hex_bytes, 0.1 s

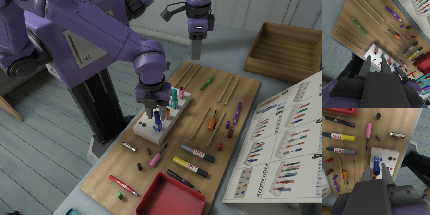R -50 481 402, 0 100 0, -98 0 21, 30. L 83 361 554, 0 100 0, -4 0 -100, 30. Base. Camera 610, -6 74 67, 100 7 0

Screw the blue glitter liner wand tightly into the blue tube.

8067F87F480180158EAD1800800800800800800AE8800800800
